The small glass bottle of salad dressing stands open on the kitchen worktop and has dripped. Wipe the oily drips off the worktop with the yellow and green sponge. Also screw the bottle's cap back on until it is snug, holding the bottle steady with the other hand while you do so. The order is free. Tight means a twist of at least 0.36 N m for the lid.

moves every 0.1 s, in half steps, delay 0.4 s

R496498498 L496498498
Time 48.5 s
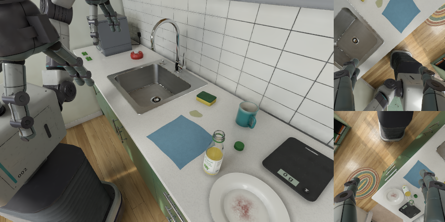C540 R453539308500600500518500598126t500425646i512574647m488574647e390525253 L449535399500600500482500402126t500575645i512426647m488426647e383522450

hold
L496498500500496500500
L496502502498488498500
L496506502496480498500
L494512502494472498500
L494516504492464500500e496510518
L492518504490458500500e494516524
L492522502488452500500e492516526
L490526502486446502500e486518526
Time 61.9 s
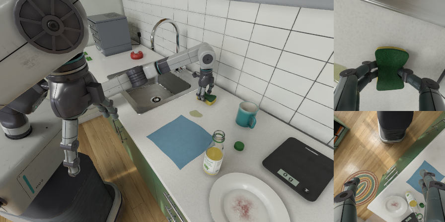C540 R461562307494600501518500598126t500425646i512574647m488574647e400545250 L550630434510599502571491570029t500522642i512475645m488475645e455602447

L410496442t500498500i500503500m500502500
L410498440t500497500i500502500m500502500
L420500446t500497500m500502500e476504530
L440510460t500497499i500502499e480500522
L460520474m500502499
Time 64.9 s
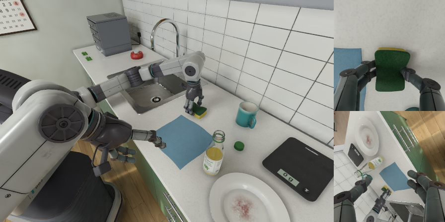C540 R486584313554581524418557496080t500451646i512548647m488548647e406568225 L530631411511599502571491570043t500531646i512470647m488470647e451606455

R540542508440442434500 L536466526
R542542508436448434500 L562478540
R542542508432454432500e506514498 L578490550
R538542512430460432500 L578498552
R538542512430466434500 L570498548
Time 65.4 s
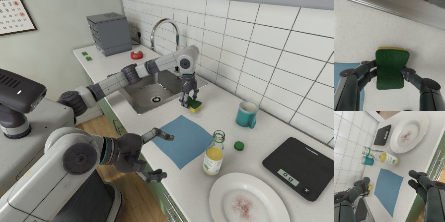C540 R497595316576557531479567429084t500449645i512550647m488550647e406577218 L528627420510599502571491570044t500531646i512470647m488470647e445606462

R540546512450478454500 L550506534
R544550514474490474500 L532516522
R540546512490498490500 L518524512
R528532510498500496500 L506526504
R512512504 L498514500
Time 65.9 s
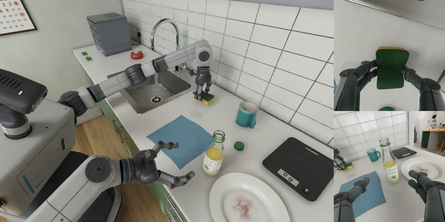C540 R509606319588530536535509407084t500449645i512550647m488550647e407581217 L547626432509600502571492570044t500531646i512470647m488470647e453600450

R502502500
L496502498
hold
hold
hold
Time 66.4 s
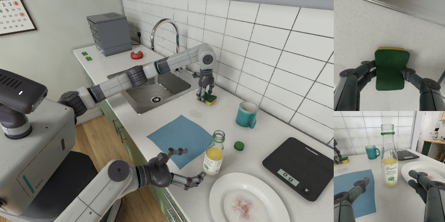C540 R516615322590525537538500407084t500449645i512550647m488550647e414586221 L550631434510599502571491570044t500531646i512470647m488470647e455601447

R496496498
R496494498
hold
hold
hold
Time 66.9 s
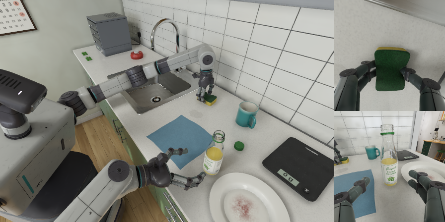C540 R517615322590525537538500407084t500449645i512550647m488550647e415586221 L550631434510599502571491570044t500531646i512470647m488470647e455601448

R514502506t500507500i500496500m500496500e514498514 Lt500497500i500502500m500502500
R532508512e526502526 Lt500505500i500495500m500495500
R548514518i500496500m500496500e536504538 Lt500514500i500486500m500486500
R554518520500500502500t500499500i500499500m500499500e540512540 Lt500515499i500485499m500485499
R552514522t500507500i500493500m500493500e538512540 Lt500513499i500486499m500486499
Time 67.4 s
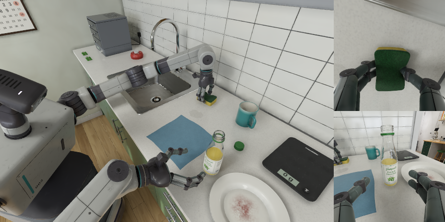C540 R517615322590525537538500407084t500449645i512550647m488550647e414586221 L550631434510599502571491570044t500531646i512470647m488470647e455601448

R548510520t500501500i500497500m500497500e536510542 Lt500506499i500493499m500493499
R538508516t500506500i500493500m500493500 Li500498500
R530508510t500497500i500501500m500501500 Lt500499500m500500499
R518502506 Lm500501500
Rt500497500
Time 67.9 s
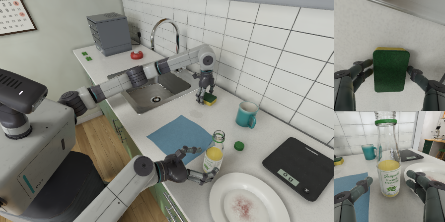C540 R530619327589526537538500407070t500457645i512544647m488544647e422587229 L551632435510599502571491570077t500548645i512454646m488454647e455601448

hold
hold
hold
hold
L498496498
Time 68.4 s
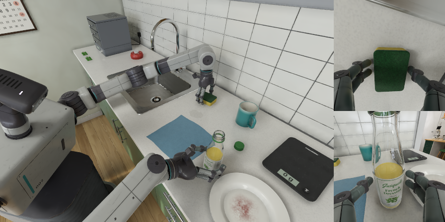C540 R536621330589526537538500407070t500455645i512543647m488543647e426588234 L550632434510599502571491570077t500548645i512453646m488453646e455601448

L500496498
hold
hold
hold
Rt500503500i500497500m500497500 L494476500
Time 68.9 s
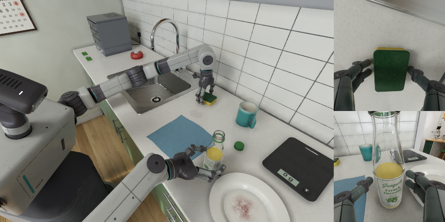C540 R535621330589526537538500407071t500455645i512543647m488543647e426588234 L551631435510599502571491570077t500548645i512453646m488453647e455601448

Rt500505500i500495500m500495500 L492454496
Rt500505500 L494434486498500498500
Rt500505500i500495500m500495500 L498430472498498498500
Rt500505500i500495500m500495500 L502446450498494498500
Rt500505500i500495500m500495500 L506468432500492496500
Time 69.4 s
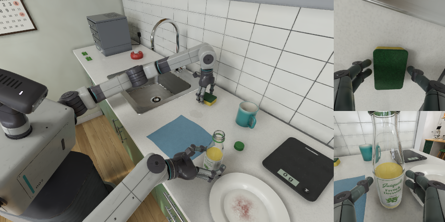C540 R536621330589526537538500407068t500457645i512542647m488542647e426588234 L551629435510599502571491570077t500548645i512453646m488453647e455601447

Rt500505500i500495500m500495500 L506486436500492496500
Rt500501500i500495500m500495500 L504492454498494496500
Ri500499500m500499500 L500496476
Rt500510498i500493498m500493498
Rt500521495i500486497m500486497 L496498498
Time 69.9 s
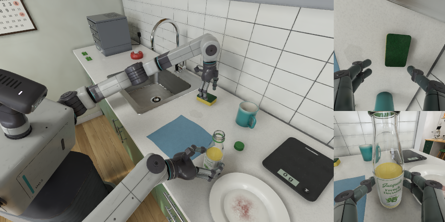C540 R535621330589526537538500407054t500464646i512535647m488535647e426588234 L552617424512599502568491573077t500548645i512453646m488453647e458594439

Rt500527492i500480495m500480495
hold
Rt500526492i500479495m500479495
hold
hold
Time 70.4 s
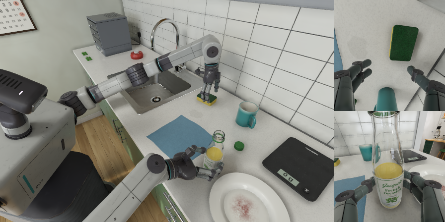C540 R536621330589526537538500407050t500466645i512534646m488533646e426588234 L553617420513599501566491574077t500548645i512453646m488453647e458594437

hold
hold
R496496496
hold
hold
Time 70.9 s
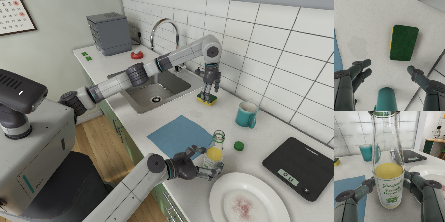C540 R535621330589526537538500407050t500466645i512533646m488533646e426588234 L553617420513599501566491574077t500548645i512453646m488453647e458594437

hold
R486488506 L498496478500494498500
R472482516 L502496456498488494500
R456482530 L506498426496480490500
R444488538 L510496408492474488500
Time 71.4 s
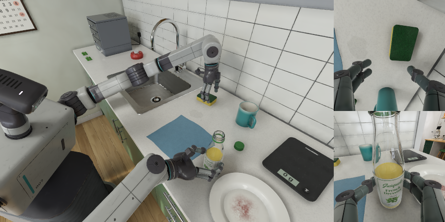C540 R535621329589526537538500407050t500466645i512533646m488533646e426588234 L553617420513599501566491574077t500548645i512453646m488453647e458594437

R438494546e508498514 L514498390488470486500
R440496542e508496516 L514498386486466484500
R450496536e508498514 L514500380486466484500
R464496524e508504510 L516498382486470486500
R480496512e506502508 L516498380488476488500
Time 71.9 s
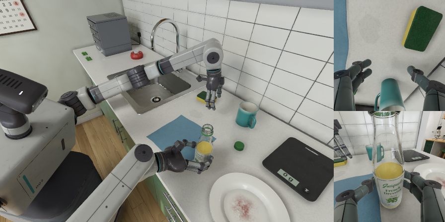C540 R526619336589526537538500407050t500466645i512533646m488533646e426587234 L556617404520598499553490584077t500548645i512453646m488453647e460595434

L516500384490480492500
L514496392490484492500
L510496402492486492500
L506496430494490494500
L504498454496494496500
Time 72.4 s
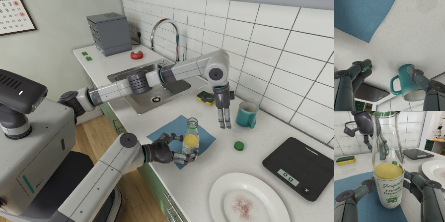C540 R518619343589526536538500407050t500466645i512533646m488533646e427586237 L561618374532595495529495596077t500548645i512453646m488453647e464595421

L500500480498496498500
hold
hold
L494496500
hold
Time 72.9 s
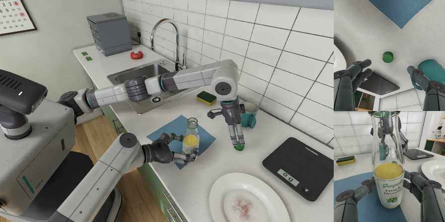C540 R517619343589526537538500407050t500466645i512533646m488533646e427586237 L565618355536593493519500598077t500548645i512453646m488453647e464593403

hold
hold
R496496500
L492498504
hold
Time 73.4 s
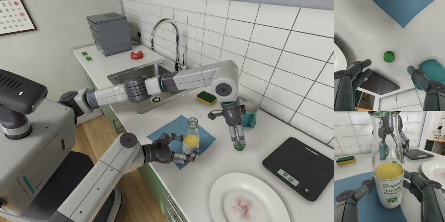C540 R518619343589526537538500407050t500466645i512533646m488533646e427586237 L565618354536593494518499598077t500548645i512453646m488453647e464593402

hold
hold
L502510500t500498500i500503500m500503500
L510524500t500492500i500509500m500508500
L514538498498500498500t500489500i500512500m500512500
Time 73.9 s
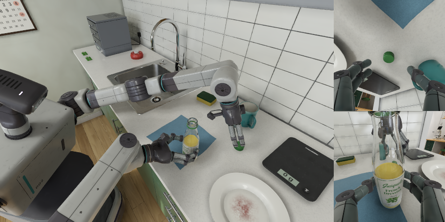C540 R517619343589526537538500407050t500466645i512533646m488533646e427586236 L564618355536593494519499598077t500548645i512453646m488453647e465593403

L512540498t500490500i500505500m500505500
L508538500t500496500i500505500m500505500
L502532500t500499500i500502500m500502500
L496526498t500491499i500509499m500509499
L494522500t500498500i500501500m500501500
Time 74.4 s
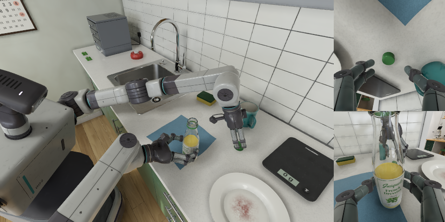C540 R517619343589526537538500407050t500466645i512533646m488533646e427586237 L567624354537593493518500598061t500540645i512462647m488462647e465595401

L496514500t500490498i500507499m500507499
Lt500503500i500498500m500498500
L494498502t500503501i500498501
hold
Li500497501
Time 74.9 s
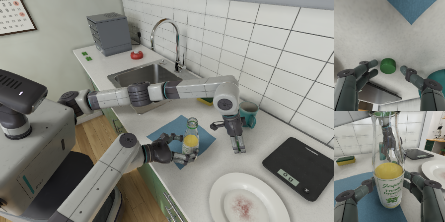C540 R517619343589526537538500407050t500466645i512533646m488533646e427586236 L569632354537593493519500598048t500533645i512467646m488467646e466599403

Lt500497500i500502501m500502501
Lt500495500i500505501m500504501
Lt500495500i500505500m500505500
Lt500495500i500506500m500505500
Lt500495500i500506500m500506500
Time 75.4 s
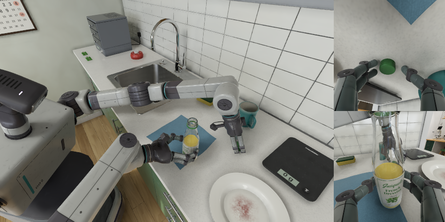C540 R517619343589526537538500407050t500466645i512533646m488533646e427586236 L569632354537593493518500598051t500535646i512467646m488466646e466600403

Lt500494500i500506500m500505500
Lt500495500i500506500m500505500
L496500502t500494500i500506500m500505500
Lt500499500i500506500m500501500
Li500506500
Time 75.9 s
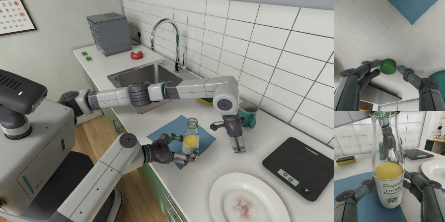C540 R517619343589526537538500407050t500466645i512533646m488533646e427586236 L569632354537593492519501598037t500527646i512472647m488473647e466600403

Lt500497499i500502499m500503499
Lt500487496i500507497m500510497
Lt500478492i500514495m500516495
Lt500473488i500519493m500521493
L494498502t500475489i500519494
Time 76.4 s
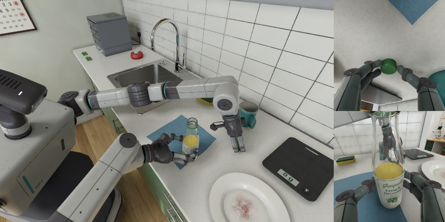C540 R517619343589526537538500407050t500466645i512533646m488533646e427586237 L569632354537593492519501598032t500525646i512476647m488474647e466600403

Lm500522493
Lt500482493i500514496m500518495
Lm500517495
Lt500480492i500516495m500519494
L494496502t500476490i500519494m500522493
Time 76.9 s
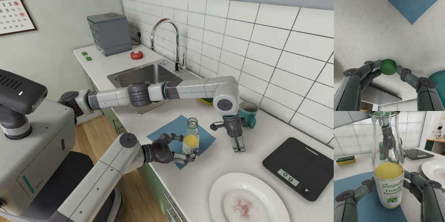C540 R517619343589526537538500407050t500466645i512533646m488533646e427586237 L569632354537593493519500598028t500521645i512477646m488475647e466600403

L488482506
L478464512t500479491i500517495m500520493
L466440520t500484494i500513496m500516495
L454422522500498500500
L444410516500488502500t500482494i500514496m500517495
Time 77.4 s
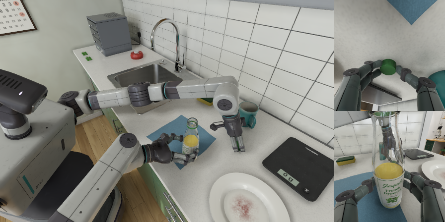C540 R517619343589526537538500407050t500466645i512533646m488533646e427586237 L569632354537593493518500598028t500521645i512477646m488475647e466600403

L434402506500476502500t500482493
L430406494500464502500t500479492i500516495m500519494
L428404486502458502500t500477490i500517494m500521493
L428408482502456502500t500476490i500518494m500522493
L426406480500454502500
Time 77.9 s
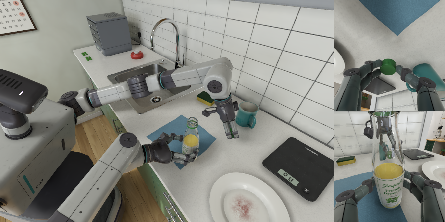C540 R517619343589526537538500407050t500466645i512533646m488533646e427586236 L559615359537593495513500599028t500522645i512477646m488475647e465595412

L426416480500456500500t500478491i500516494m500520493
L426424476502458498500t500480492i500515495m500519494
L430442472502472498500t500483494i500512496m500516495
L436458468502486500500e482468478
L438472466e480464488
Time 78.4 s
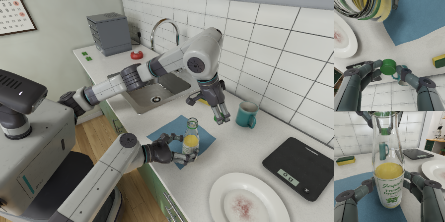C540 R517619343589526537538500407050t500466645i512533646m488533646e427586237 L541592355536593509475500597028t500522645i512478646m488475647e461582410

L440478464e480466490
L450488468e484476492
L464492476e490486492
L480498488e494492494
L490504496e498500498
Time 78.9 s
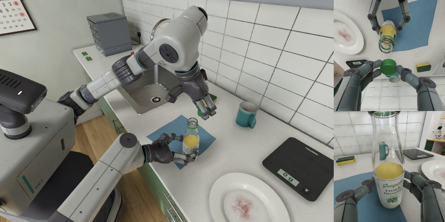C540 R517619343589526537538500407050t500466645i512533646m488533646e427586237 L524580348535592516459499591028t500522645i512478646m488475647e456572405

L496506502
L498504502e500498496
L498502500e498498496
L496500500e498496496
Le500500496
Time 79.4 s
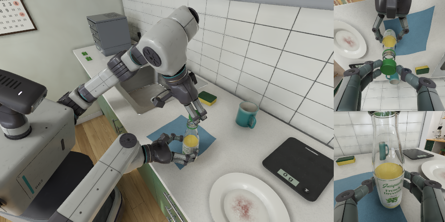C540 R517619343589526537538500407050t500466645i512533646m488533646e427586237 L518580343534593516459499591028t500522645i512478646m488475647e453567406

hold
hold
hold
hold
hold
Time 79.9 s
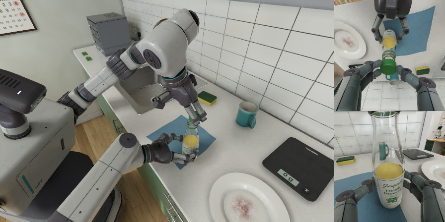C540 R517619343589526537538500407050t500466645i512533646m488533646e427586237 L518581344534593516459499591028t500522645i512478646m488475647e452565407

hold
hold
L498498500
hold
hold
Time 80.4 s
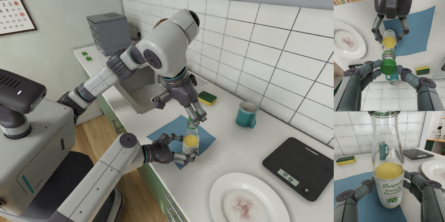C540 R517619343589526537538500407050t500466645i512533646m488533646e427586237 L519581344534593516459499591028t500522645i512478646m488475647e452565407

L498496500
hold
L494496500496500500500
L488498500492500500500
L486500500488500500500
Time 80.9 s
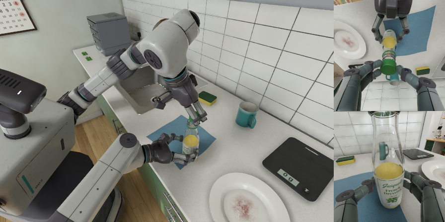C540 R517619343589526537538500407050t500466645i512533646m488533646e427586237 L519581343534593516459499591028t500522645i512478646m488475647e452565407

L490502500490500500500
L494504500
L496506498498500502500
L496508498
L496508500
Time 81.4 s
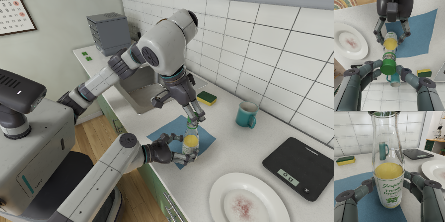C540 R517619343589526537538500407050t500466645i512533646m488533646e427586237 L517581343534593510459505591028t500522645i512478646m488475647e453566409

L496506502
L496504500
hold
hold
Lt500484494i500512497
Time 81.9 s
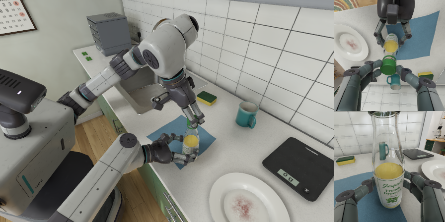C540 R517619343589526537538500407050t500466645i512533646m488533646e427586237 L517584343533594509459506591028t500522645i512478646m488475647e454568411

Lt500492498i500506499m500508498
Lt500501500i500499500m500500501
Lm500499500
Lt500501500i500499500m500498500
Lt500501500i500498500m500498500
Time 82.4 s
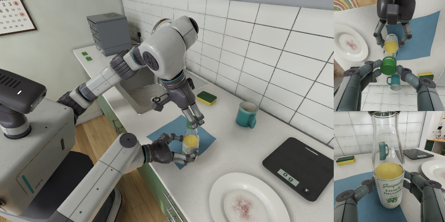C540 R517619343589526537538500407050t500466645i512533646m488533646e427586237 L517585343533594509459506591028t500522645i512477646m488475647e454568412

Lt500503500i500497500m500497500
Lt500511500i500490500m500492500
Lt500509500i500493500m500494500
Li500495500m500496499
Lm500499499
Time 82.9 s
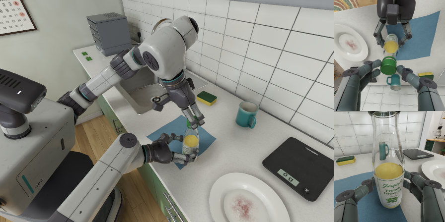C540 R517619343589526537538500407050t500466645i512533646m488533646e427586237 L517585343533594509459506591034t500525646i512475647m488473647e454568412

hold
hold
L498498500500500502500
L498498502498500506500
L500498502496500512500
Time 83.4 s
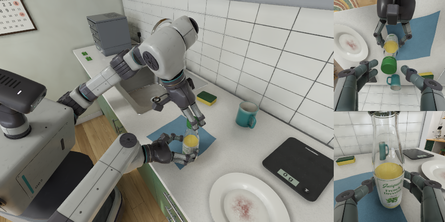C540 R517619343589526537538500407050t500466645i512533646m488533646e427586237 L517585343533594509459506591050t500534646i512468647m488467647e454568412

L500498502494502518500
L500500500494502524500e504504464
L502500502494502528500
L502498502494502528500
L500500502494502524500
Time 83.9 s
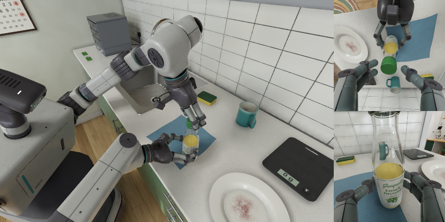C540 R517619343589526537538500407050t500466645i512533646m488533646e427586237 L517585343527596507459505591050t500534646i512467647m488467646e454569411

L498500502494502518500e500502464
L498500502496502512500
L498496502498500506500e496496474
L496498500e498500480
hold
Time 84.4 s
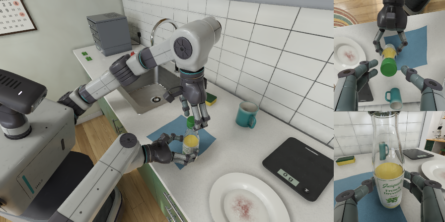C540 R517619343589526537538500407050t500466645i512533646m488533646e427586237 L518586343505600501460501592050t500534646i512467647m488467646e455570402

hold
Lt500499500i500501500
Lt500495500i500505500m500505500
hold
Lt500494500i500505500m500505500
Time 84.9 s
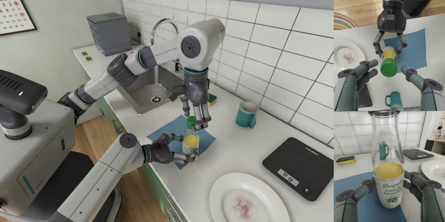C540 R517619343589526537538500407050t500466645i512533646m488533646e427586236 L518586343501600500460500592050t500534646i512467647m488467646e454569400

Lt500494500i500505500m500505500
Lt500494500i500505500m500505500
Lt500494500i500505500m500505500
Lt500494500i500505500m500505500
Lt500498500i500501500m500501500
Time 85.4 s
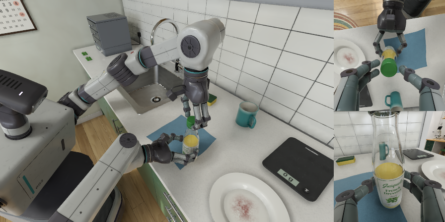C540 R517619343589526537538500407050t500466645i512533646m488533646e427586236 L518586343501600500460500592039t500529646i512472647m488471646e454568400

Lt500489496i500508497m500507498
Lt500480492i500515495m500514496
Lt500474488i500520492m500519493
Lt500476489i500519493
Lt500476489i500520493m500520493
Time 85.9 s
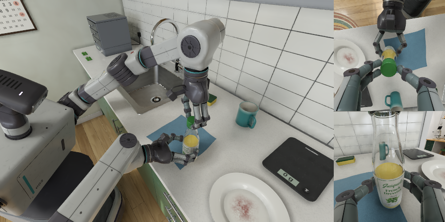C540 R517619343589526537538500407050t500466645i512533646m488533646e427586236 L518586343501600500460500592032t500524646i512476647m488475647e454568400

Lt500476490
hold
hold
hold
L496500502
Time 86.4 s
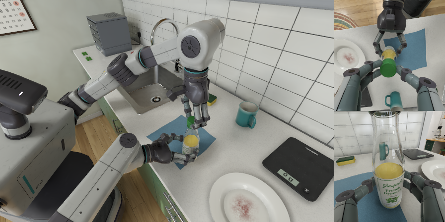C540 R517619343589526537538501407050t500466645i512534646m488533646e427586236 L518586343501600500460500592028t500522645i512477646m488476646e454568400

L496502502500506500500
L496502500500526500500
L496504500500550500500
L496504500500574500500
L496502500502590500500
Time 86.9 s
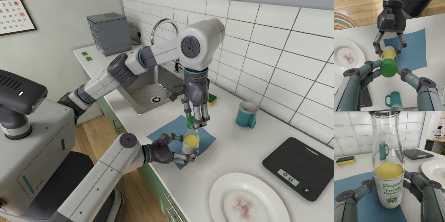C540 R517619343589526537538501407050t500466645i512533646m488533646e427586236 L518586343501600500460500592028t500522645i512477646m488476646e454569400

L498500500502596500500
L498502500502600500500
L496504500500600500500
L496504500500598500500
R498492500498500498500 L498502500502600500500
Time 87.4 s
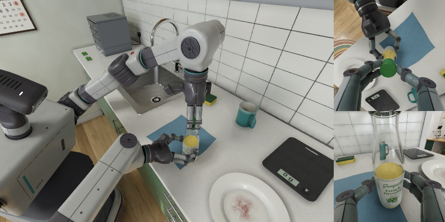C540 R517619343589526537538501407050t500466645i512534646m488533646e427586236 L518587343501600500515500599028t500522645i512477646m488476646e454569401

L498502500502600500500
R496492500 L496502498502598500500
L496502500500598500500
L496502500500598500500
L496502500500600500500
